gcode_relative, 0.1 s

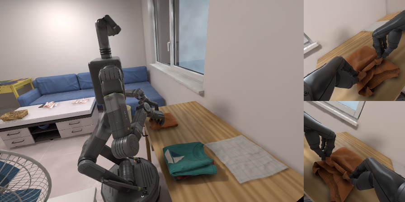R 280 -53 813, 9 26 -96, 97 19 14, 0, tips 13 38 125, 22 48 125, 4 51 126, -13 47 122, -28 49 109. L 285 75 813, 6 -27 -96, -95 29 -14, 0, tips 15 -39 125, 20 -48 125, 3 -49 126, -12 -47 121, -28 -49 109. Base. Camera 61 -916 1362, 19 90 -39, 97 -23 -7

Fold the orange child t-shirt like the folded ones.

T1 G91 G1 X1.4 Y0.3 Z-0.3
T2 G91 G1 X2.3 Y-0.3 Z-0.4
